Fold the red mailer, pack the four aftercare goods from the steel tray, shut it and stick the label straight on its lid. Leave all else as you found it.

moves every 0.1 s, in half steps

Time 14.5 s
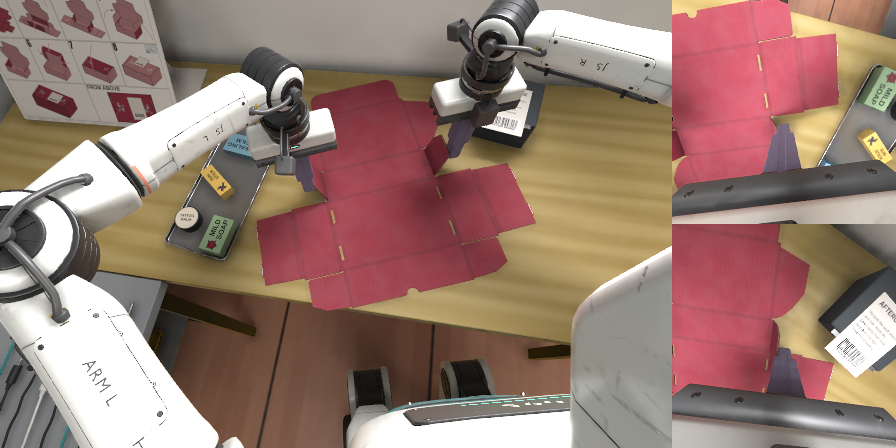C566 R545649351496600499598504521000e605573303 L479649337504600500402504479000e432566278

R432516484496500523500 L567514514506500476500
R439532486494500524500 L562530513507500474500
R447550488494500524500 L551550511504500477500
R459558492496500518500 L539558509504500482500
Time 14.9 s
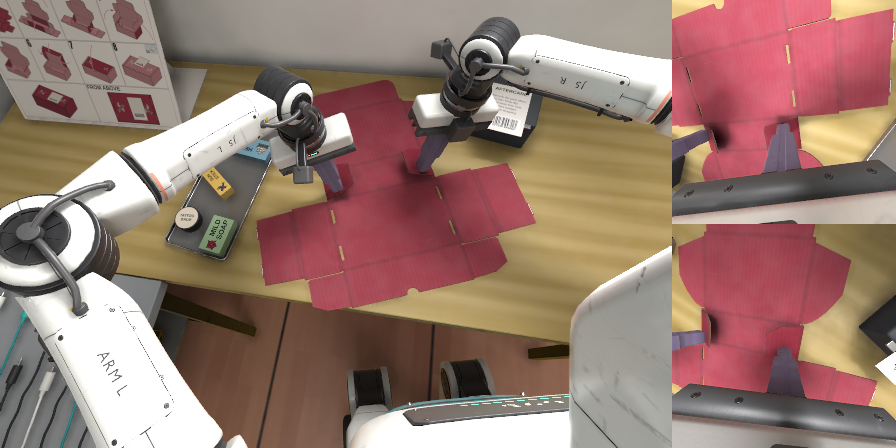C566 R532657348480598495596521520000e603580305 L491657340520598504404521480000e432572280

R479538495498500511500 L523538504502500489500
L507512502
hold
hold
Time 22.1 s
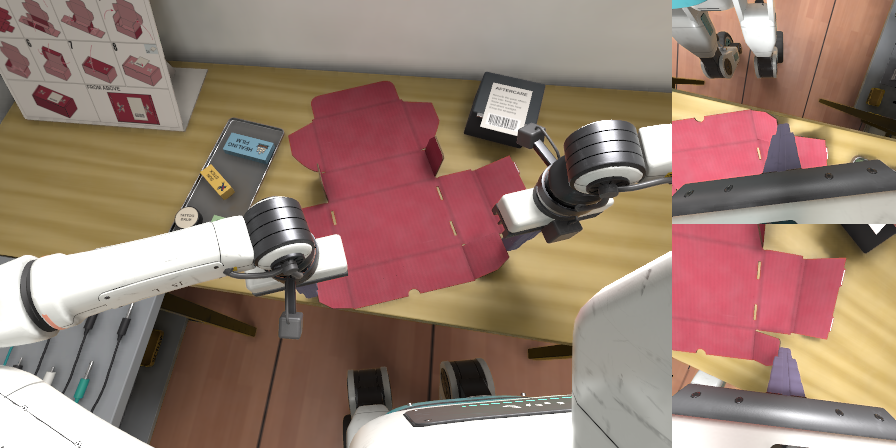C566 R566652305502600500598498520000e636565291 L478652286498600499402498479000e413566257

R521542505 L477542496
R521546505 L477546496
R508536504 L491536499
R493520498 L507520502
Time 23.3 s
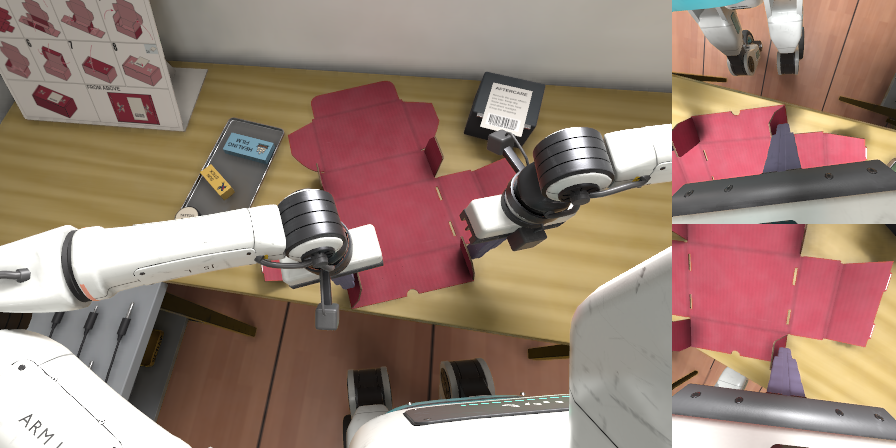C566 R548651301488599497597512520000e629567295 L496651290512599502403512480000e419565265

R447548489496500523500e496536512 L551548511506500476500
R461556491497500520500e503540509 L539556509505500479500
R479538495498500511500e500528506 L523538504
Re501510502
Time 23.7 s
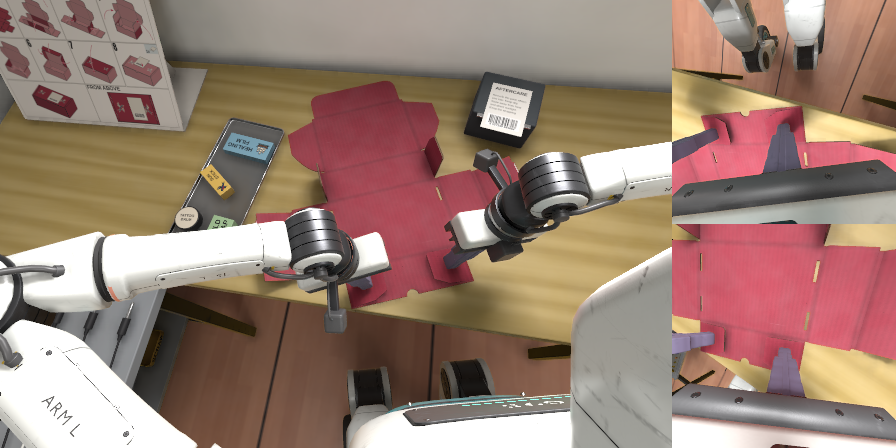C566 R541660300477597496595523520000e628574297 L503660292523597505405523480000e419572268

R496504499
hold
R496498499 L504498501
R494466500 L505466502
R494428500 L503430503e492466479
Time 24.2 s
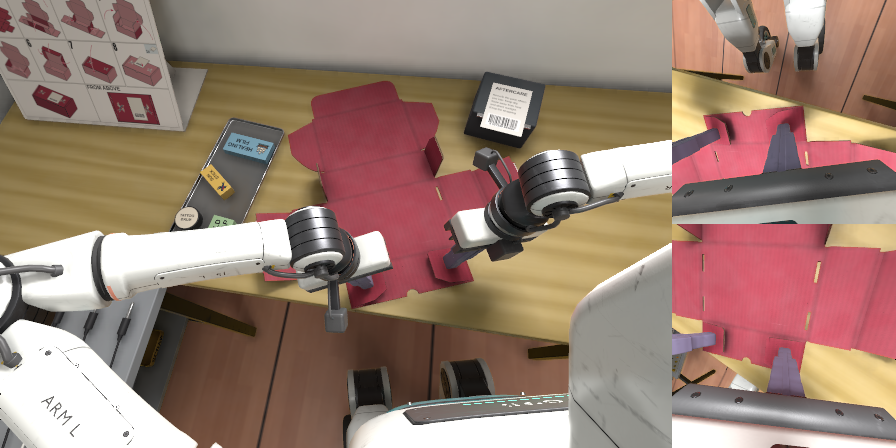C566 R540657300477597495595523520000e628573297 L503657292523597505405524480000e419571267

R497408499 L498410501e493462475
R499412498498504501540 L498412505502504499540e491470476
R504444501495528498540 L502446523511528494500e494488483
R509476501492554495540 L509480542520552491500e493510494
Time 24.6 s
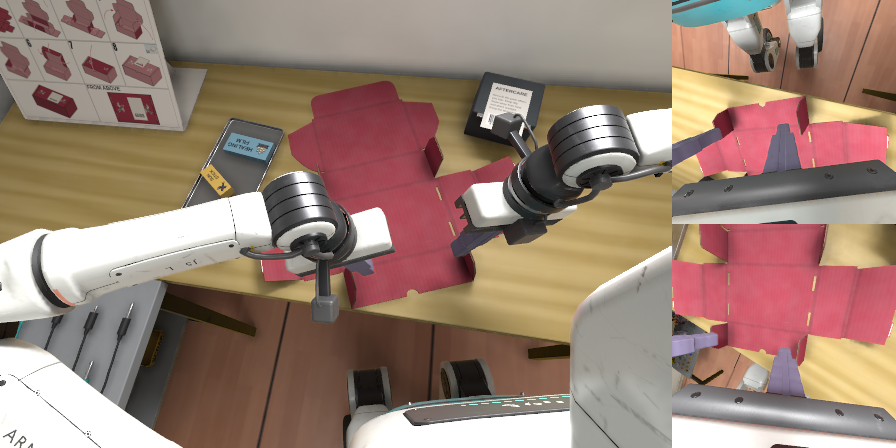C566 R540640299477597496597523511000e630564294 L504640294526596507404526489000e417565262

R511490500489566493540 L510496552524562489500
R513492500489568493540 L513498553524564491500
R513494500488568491540e494470489 L519502551526564490500
R513494502488568491540 L525508551526566490540
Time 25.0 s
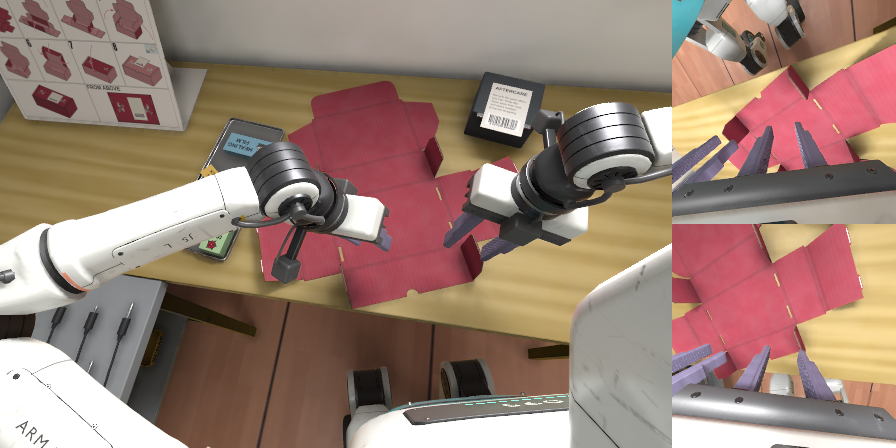C566 R543638299481598499590517461059e629559291 L507640305537593509413531539040e416570264

R514496503489568493539 L536518553528564494540
R517502505491568493500 L552526555530564500539
R519508506491568493500 L562534554533564503500e552516560
R517512506489568493500 L565538549533562503500
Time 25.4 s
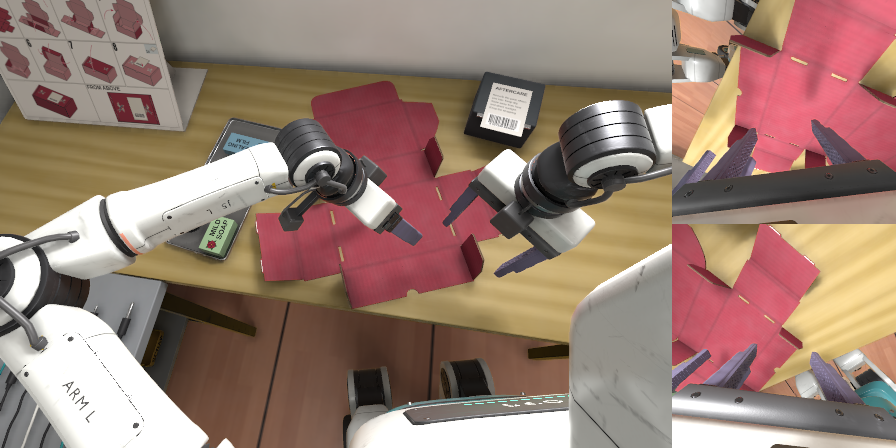C566 R547638300486599500559508420098e628554290 L518645317543590508444519581100e424576274

R515514507489568493500 L565540549531562504500
R514520508489562493500 L561542544529558502500
R510540503494538496500 L537546527520536501500
R504560501 L512546509
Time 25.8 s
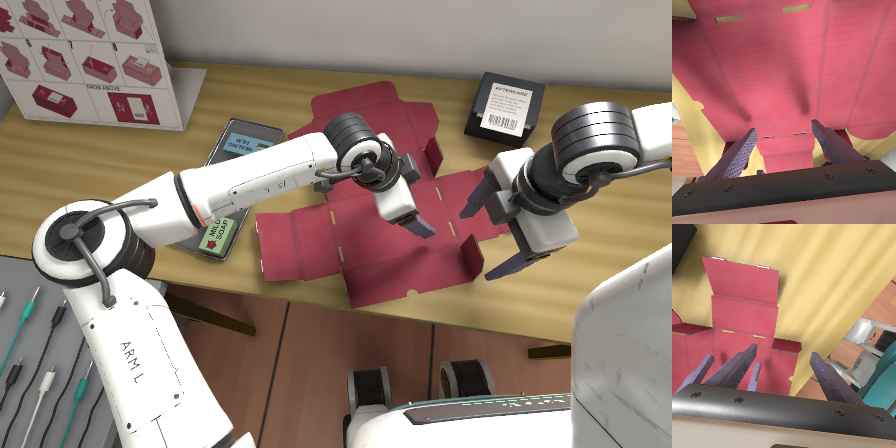C566 R549644302489599498521500402098e627554290 L530654325544589508480501598100e435582284

R499560498500502500500 L501536502
R499548498e487514511 L498528501
R500526500 L499524498
L499526498500500500500
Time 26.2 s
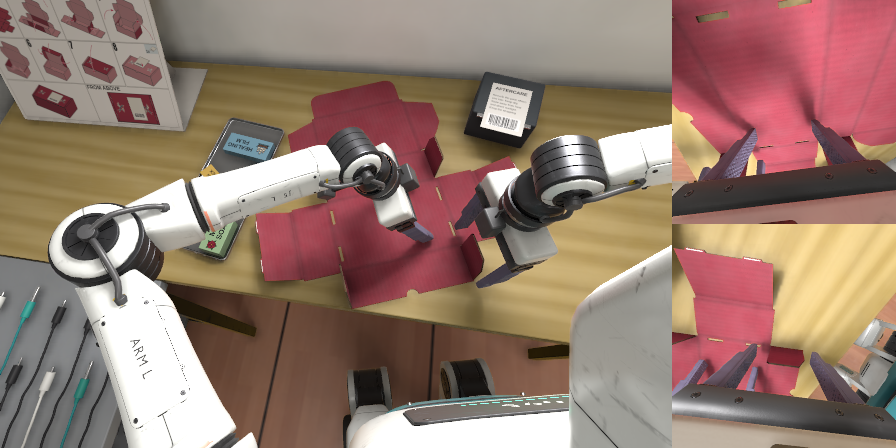C566 R549654301490599498520500402098e625557293 L530660325545589509480500598100e435585284

L499528498
hold
hold
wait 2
R499502504
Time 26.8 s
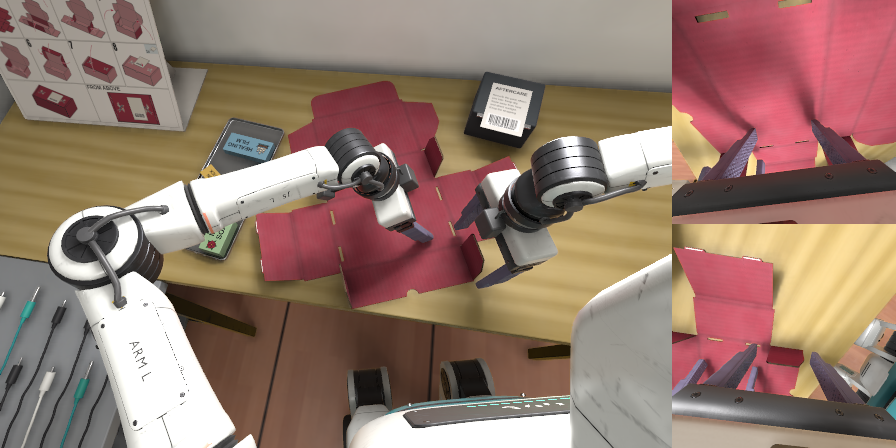C566 R549654301490599498520500402098e625557293 L530660325545589509480500598100e435586284

hold
hold
hold
R498496513500500500486
R494490524
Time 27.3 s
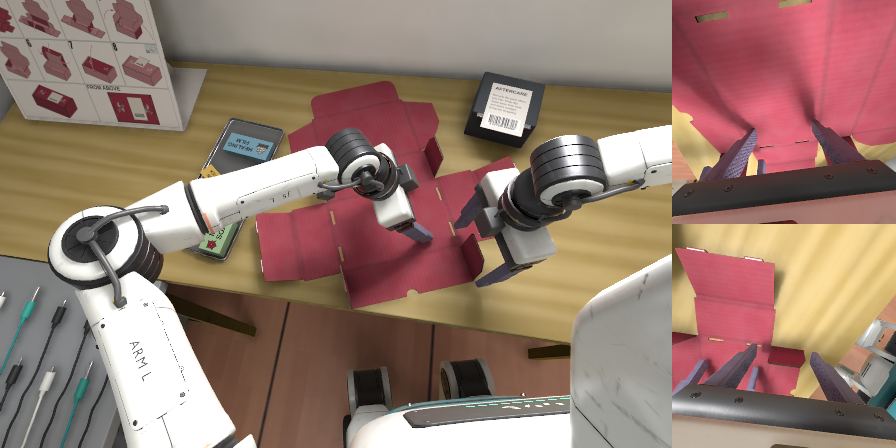C566 R549653302489599498520500402098e625557293 L530660325545589509480500598100e435586284

R491478535
R492466543
R487462562
R484470574
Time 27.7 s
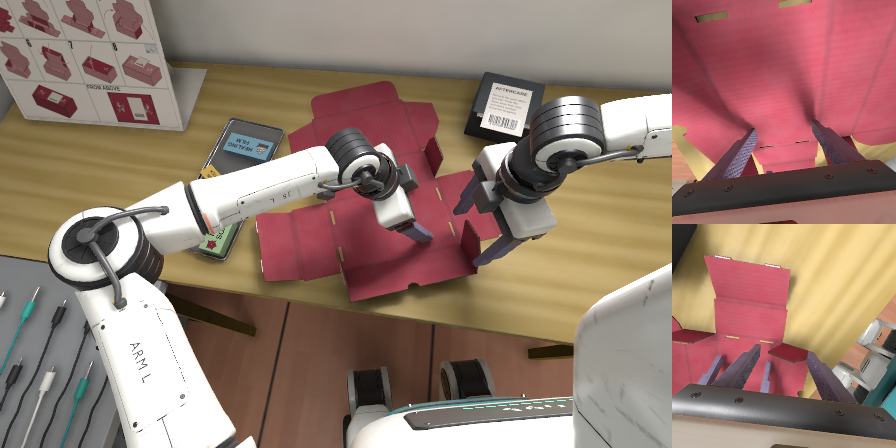C566 R548646309490599496520498402085e623557293 L530660325545589509480500598100e435586284

R484486578504500501500
R487500575
R488512566
R491518552 L499522498499500503460
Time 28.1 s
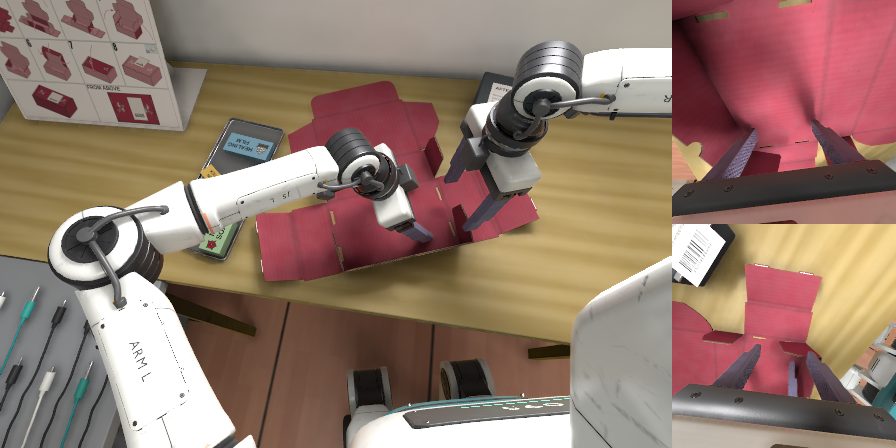C566 R544644323490599496520498402084e618559296 L530660325545589509480500598100e435586284

R496520531 L498486501499500503460e499482498
R500518513 L496444501499500503460e499462496
L499402498500500500460
R503514501 L497396486500500500469
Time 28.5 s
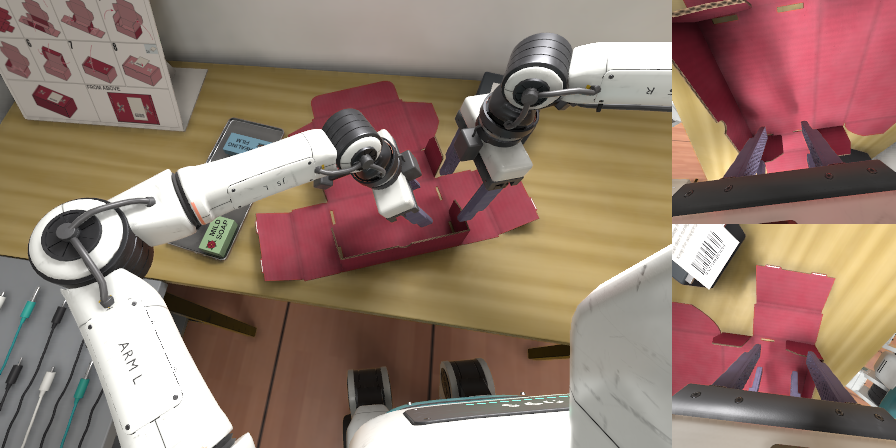C566 R544645327489599497520499402084e616560297 L529648325545589509480500598060e434579283

L499426456
L502460425
L506496411
L507522419500500500492e481494483
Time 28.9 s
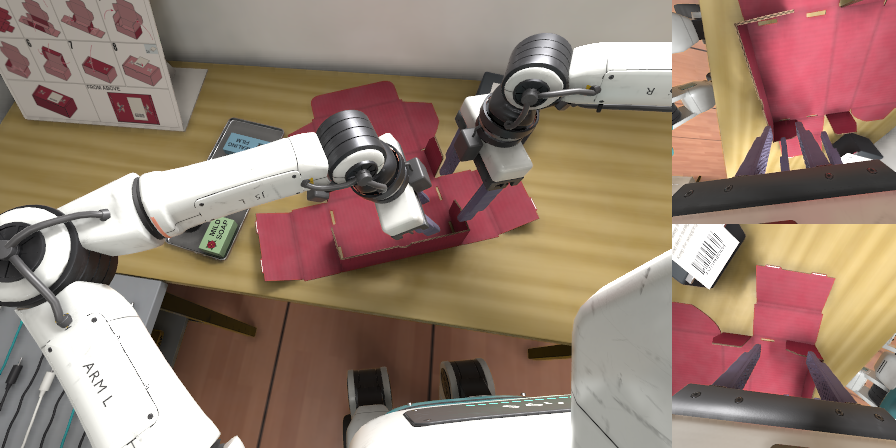C566 R544645327489599496520499402084e616560297 L529638311545589509480500598043e429573278

L506546451e492506495
L502560482498500501486e499518504
L501548497
L501522502
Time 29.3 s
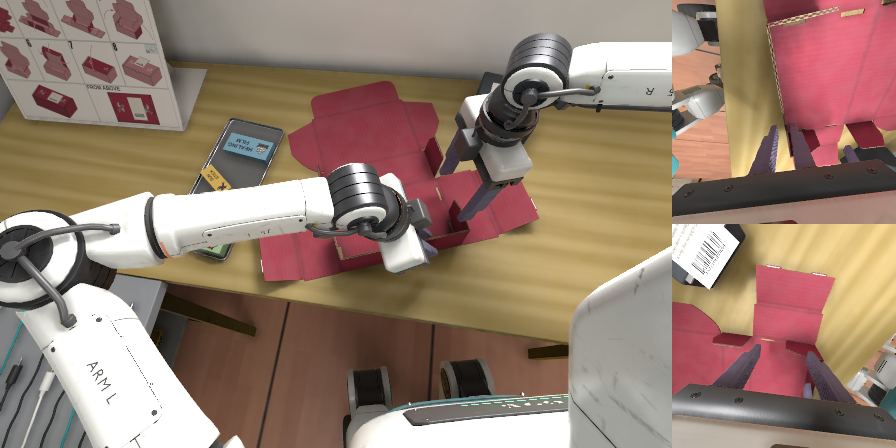C566 R544645327490599496520498402084e616560297 L530648304544589509480500598021e429576278

L499508503
hold
hold
L500500500500500500478
hold
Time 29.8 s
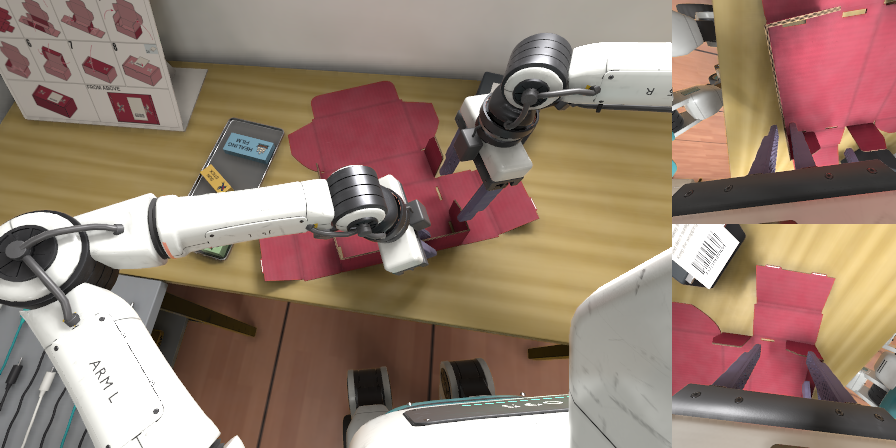C566 R544645327489599496520499402084e616560297 L530649305544589509480500598021e429576278

hold
L501500502
hold
hold
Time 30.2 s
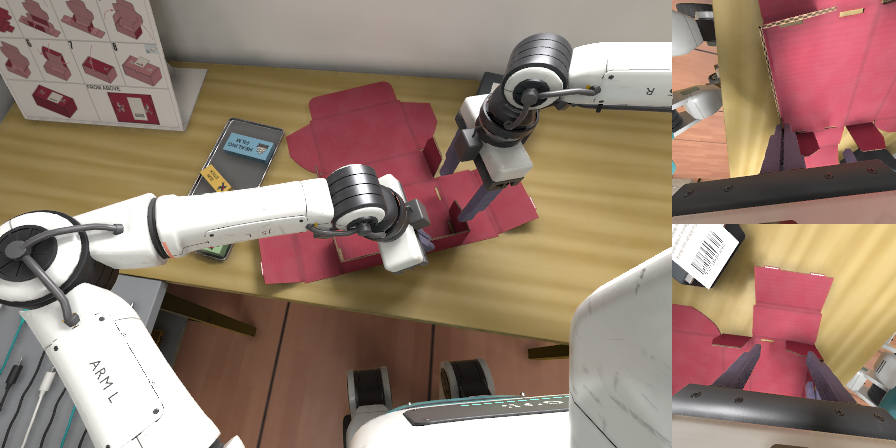C566 R544645327490599496520498402084e616560297 L530649305544589509479500598002e429576278

hold
L502506499
L502510499
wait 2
R497488527
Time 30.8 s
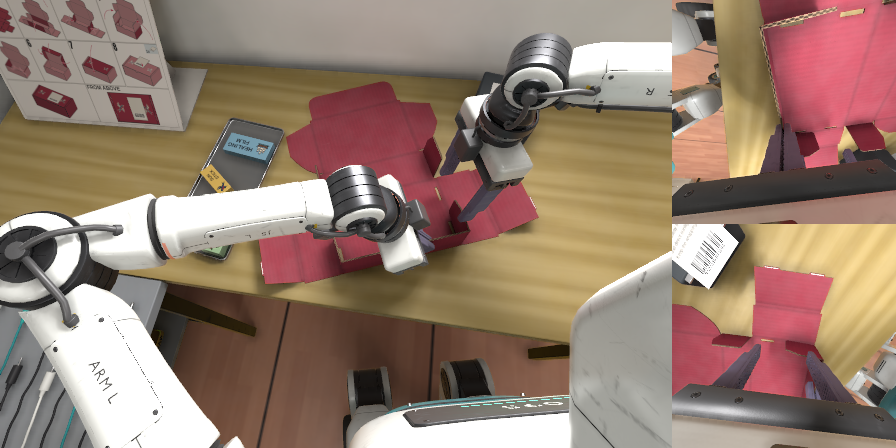C566 R544645327490599496520498402084e616560297 L530649305544589509479500598002e429576278

R489466553
R481468577
R478488591502498499500 L501510502
R479510593
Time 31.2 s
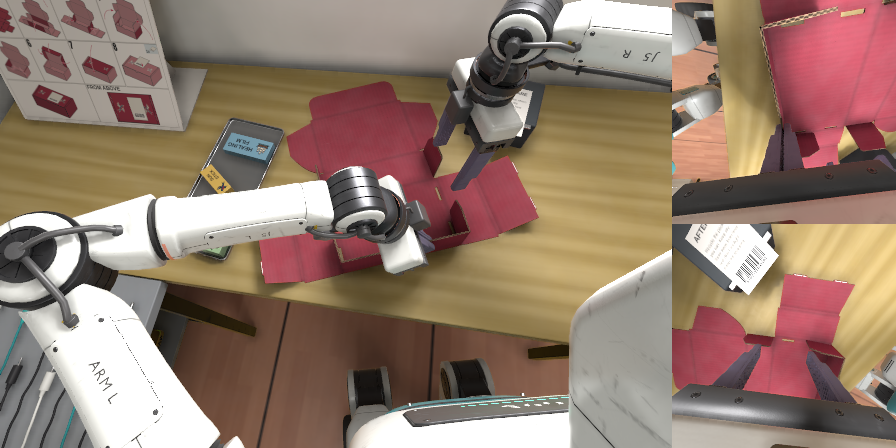C566 R541640342490599497521499402084e607563300 L530649305544589510479500598002e429576278

R480530584503498501500
R489562551
R498582518
R504556488
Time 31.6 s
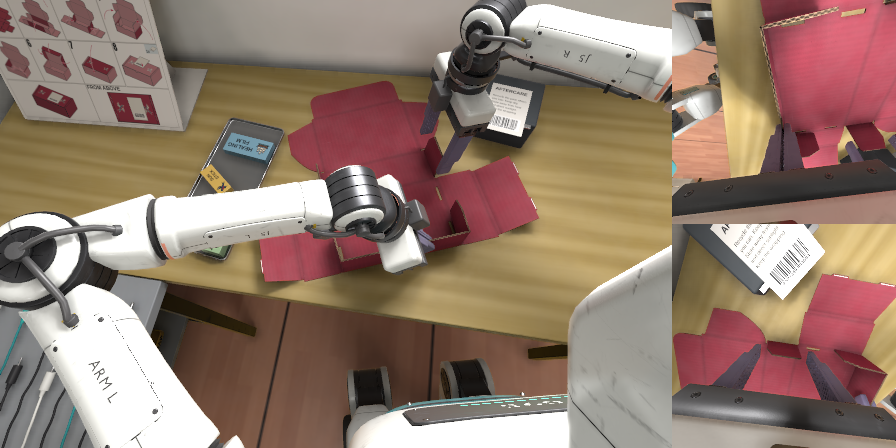C566 R538651353490599497522499402084e599572304 L530649305545589509480500598002e428576278

R509512471
R510480464
R510470458
R511470449
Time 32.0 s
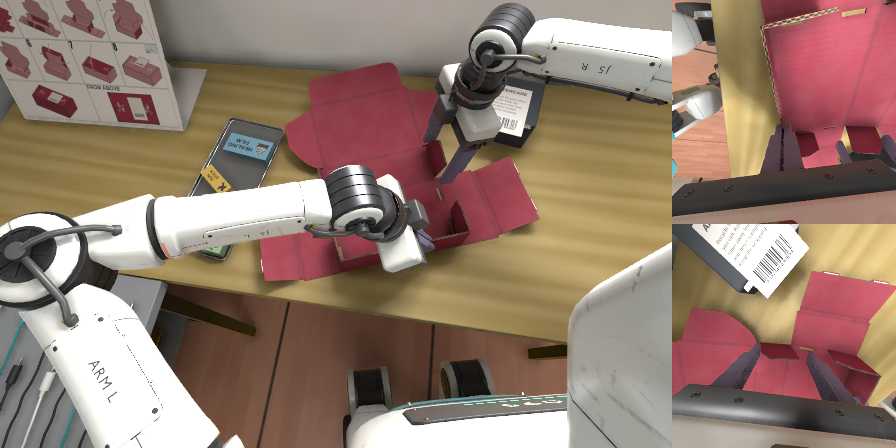C566 R539649347489599500521503402085e605568302 L530649305545589509480500598002e428576278

R514476439e529466487
R516486434
R516496432
R517508436
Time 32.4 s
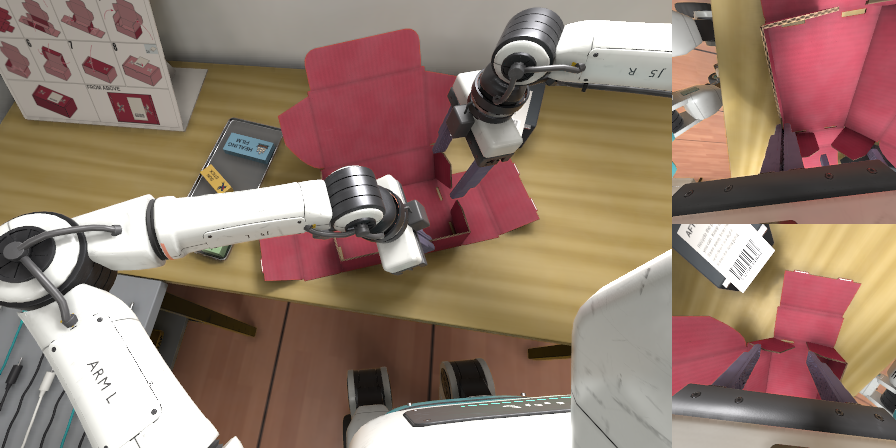C566 R541643337489599501521504402085e613560298 L530649305545589509480500598002e428576278

R515516443492500496485
R511524454
R505528466493500498472
R501530480
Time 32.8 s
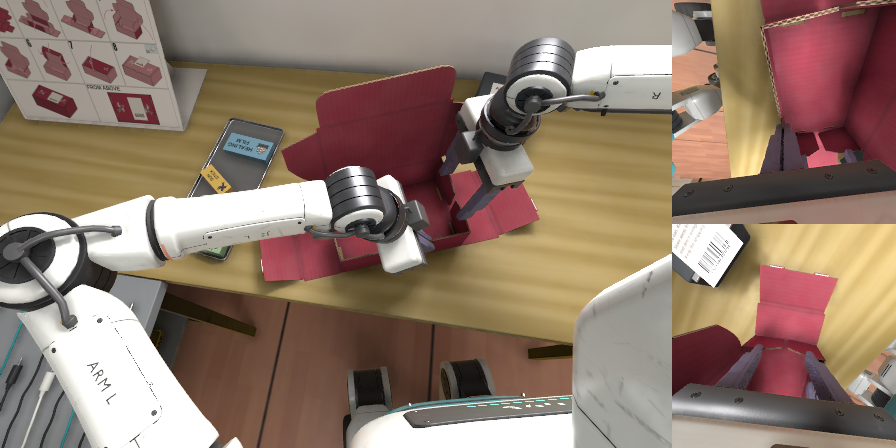C566 R543645326489599499522502402068e617559297 L530649305545589509480500598002e428576278

R499532496
hold
hold
L499502503500500500500
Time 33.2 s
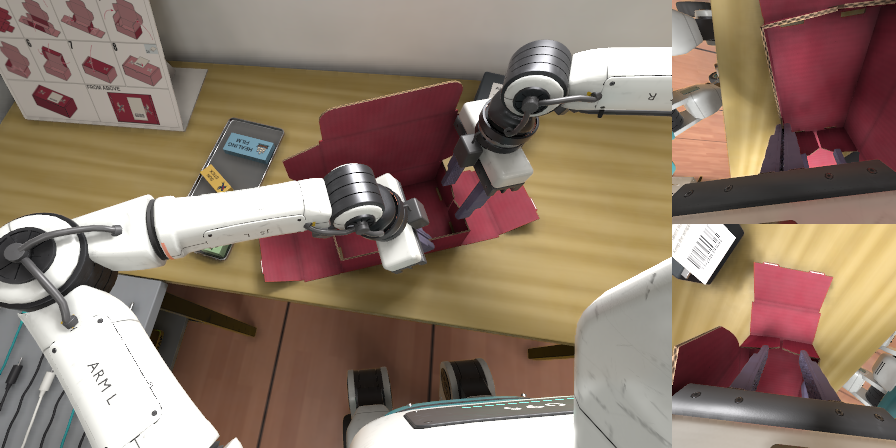C566 R543645325490599497522499402057e616560297 L530649305545589509480501598002e428577278

hold
hold
hold
R495530504503502501507 L499502503500500500514
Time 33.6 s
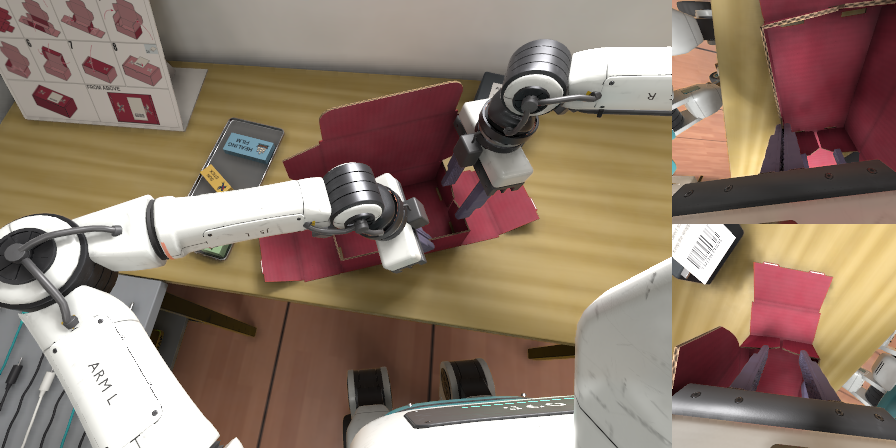C566 R543645325490599496522499402057e616560297 L530649305546589508480501598002e428577278

R492530503 L499496503501500502500
L492464501503502503500
L476432498504508505500
L441440496507528508500
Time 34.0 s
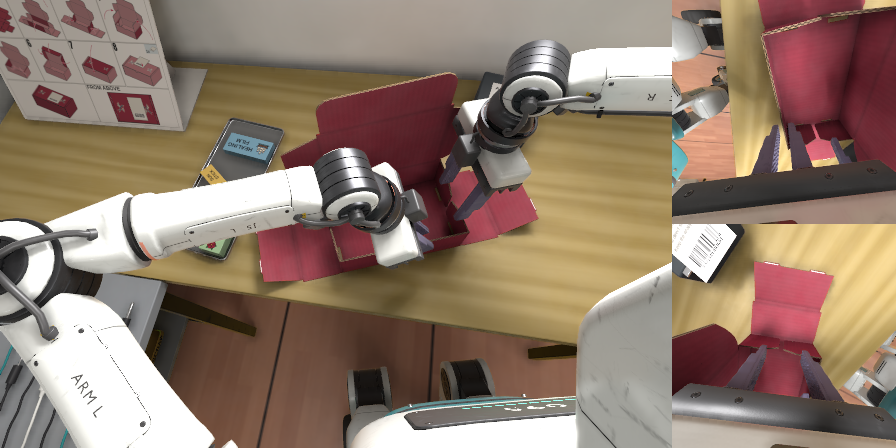C566 R542645325489599498522500402063e616559297 L526640304544590508485498599016e427573276

R499534503500500500500 L410478499509548514500
L396498500511558517500
L393504499509560518500e467506463
L391506499509562518500e469502462
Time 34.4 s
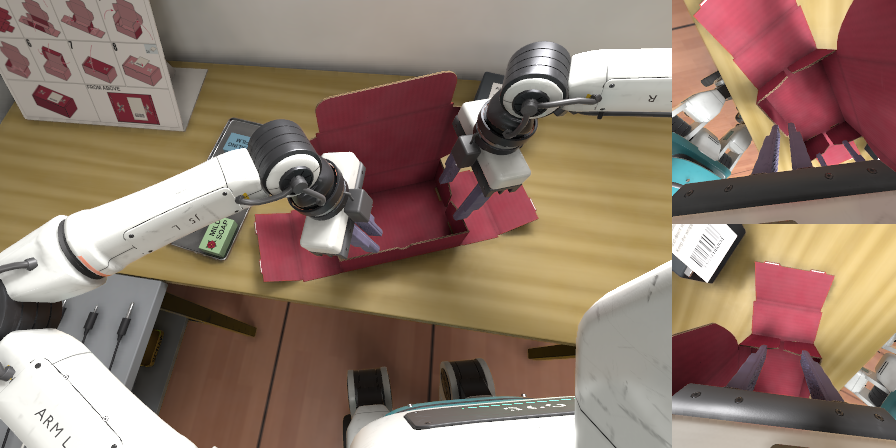C566 R542645325489599499522501402062e616559297 L504638304534594499528491596016e417575267

L391506499509562520500
L391506499511560519500
L390506502511560519484
L391508504509560520500
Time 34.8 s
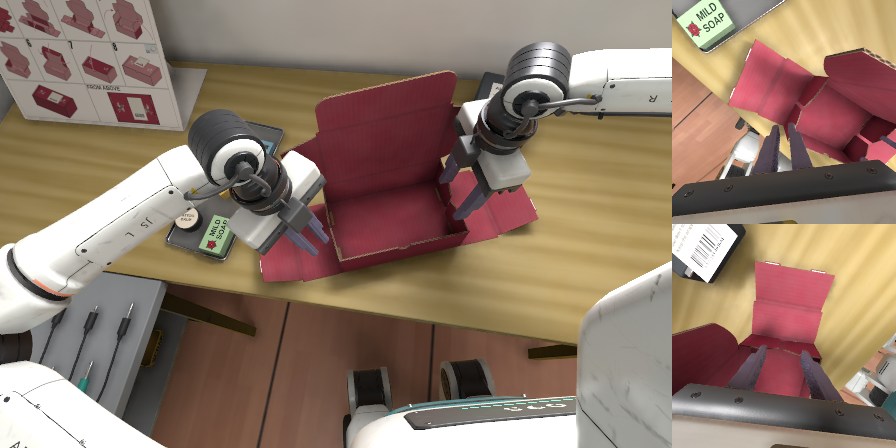C566 R542645325489599499521501402062e616559297 L480639303520598495569490572016e411576258

L392510507509560520500
L392512512509560518500e484504468
L394516513509558518500e483504464
L405530513508552516500
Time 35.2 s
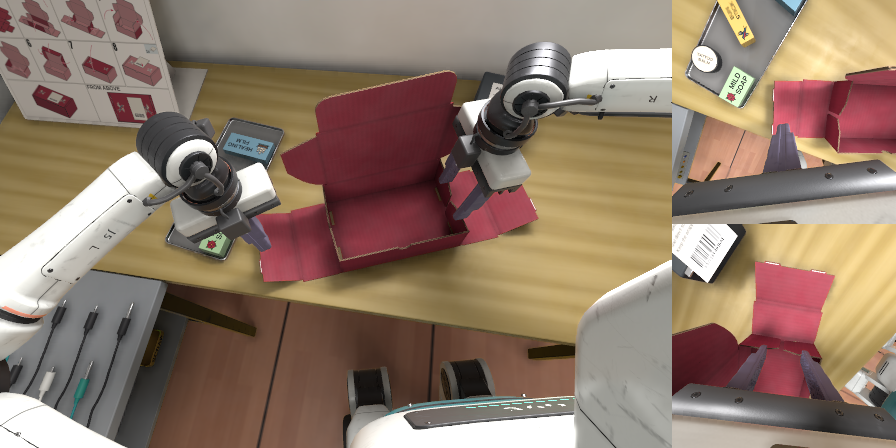C566 R542645325489599499521501402062e616559297 L457641305505600498594496535000e407578250

L419552512507542514500
L454580508505524509500
L490588508
L521546510
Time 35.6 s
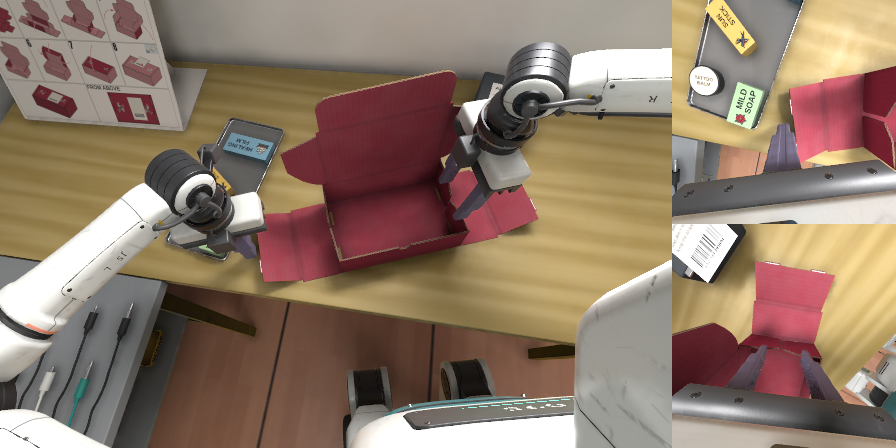C566 R542645325489599499521501402062e616559297 L450657306500600500598500520000e404583246

L543494514
L559464515
L571462519e527474550
L577480519
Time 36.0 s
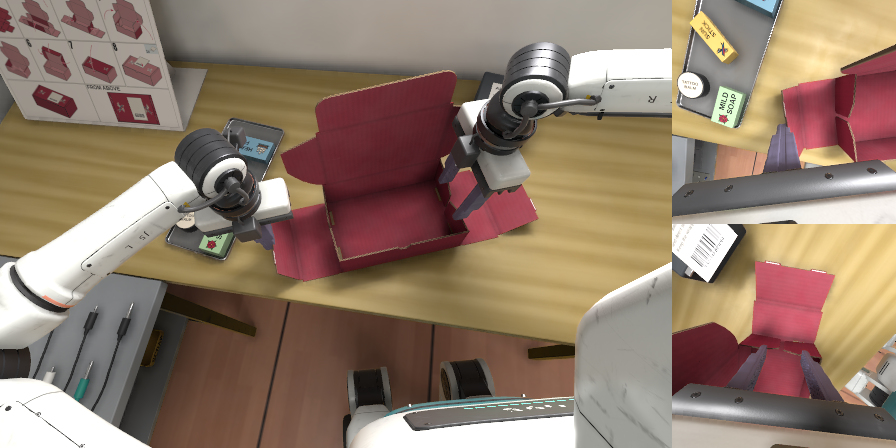C566 R542645325489599499522501402062e616559297 L462650309499600500598501520000e408580255

L569488520499500498500
L562476518503500484500
L559462517505500473500
L561464516507500468500
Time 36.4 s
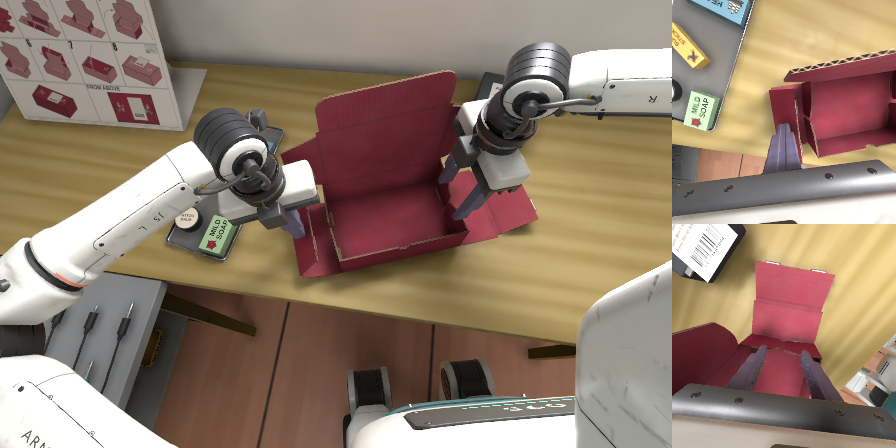C566 R542645325489599499522501402063e616559297 L475643312512599502597488520000e412578260

L566476518507500468500
L566490518505500473500
L566500518503500480500e510500516
L571506519502500489500
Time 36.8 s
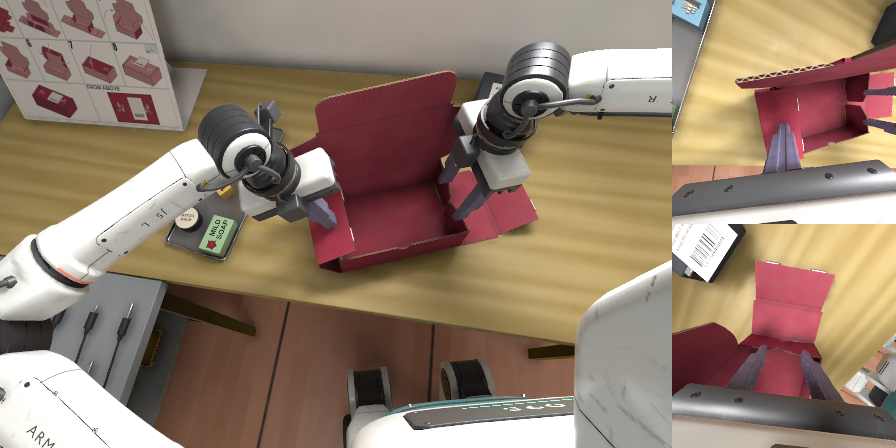C566 R542645325489599499522501402063e616559297 L490641315530595506593470519000e413580261

L568512518501500497500
L543528514498500507500
L517536506496500512500
L504526505497500510500
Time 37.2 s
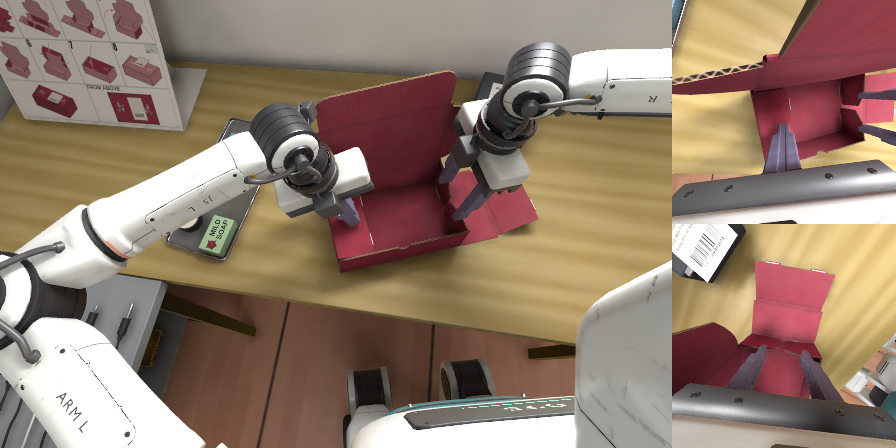C566 R542645325489599499522501402062e616559297 L499645316524597505595475519000e420579270

L499514503
hold
hold
hold
L489520504497500510500
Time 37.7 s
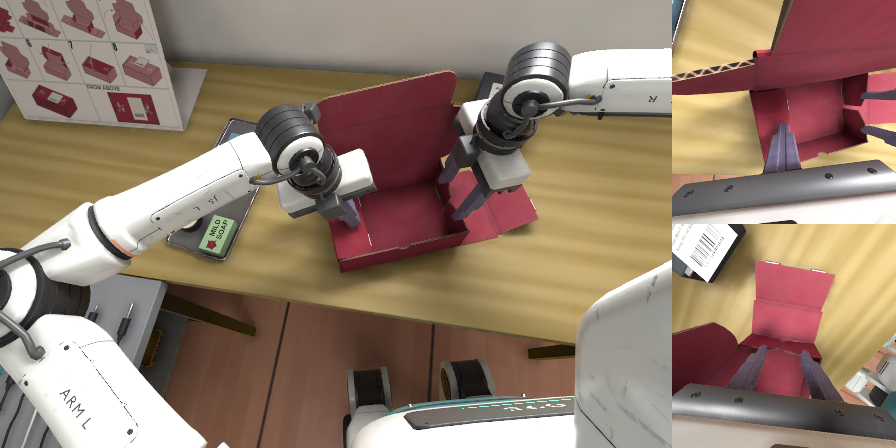C566 R542645325489599499522501402062e616559297 L499646316524597506595476519000e420579271

L478532504494500519500
L468532501494500519500
L461526497497500514500
L460526495496500512500
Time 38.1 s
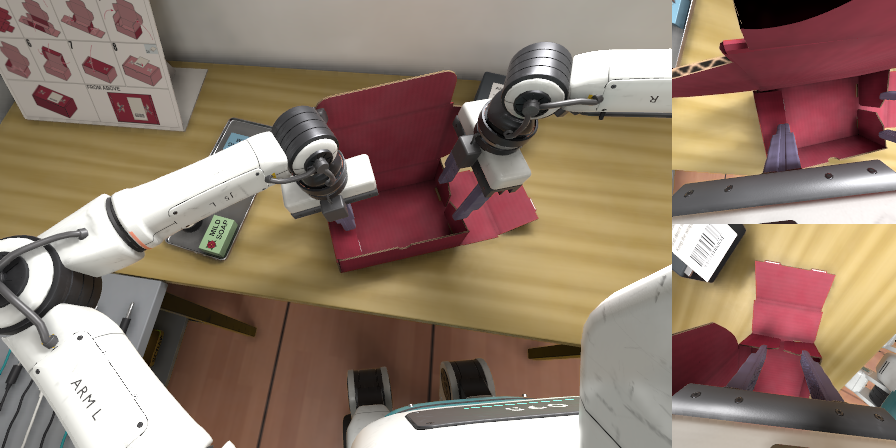C566 R542645325488599499522501402063e616559297 L496649316514599504597485519000e423579274

L460528495496498512500
L461534497496498512500
L461540497494498513500
L463538497493498522500
